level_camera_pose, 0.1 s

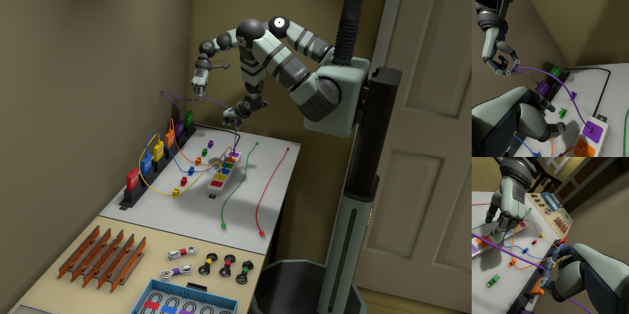R -73 703 1813, 0 100 0, -25 0 -97, 0, tips 16 34 91, 18 44 92, 5 38 53, -9 36 47. L 62 782 1744, 5 97 24, 79 11 -60, 14, tips 13 -21 104, 13 -58 105, 6 -37 62, -8 -34 55. Base. Camera 945, 4 46 89, 100 -10 0
R482676703500600500475500403000t500500500i500500500m500500500r500500500 L515696686505597524579511440014t500500500i500500500m500500500r500500500 B500500500

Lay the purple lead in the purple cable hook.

Rt499506497i499494496 L514688686501598520570513429014
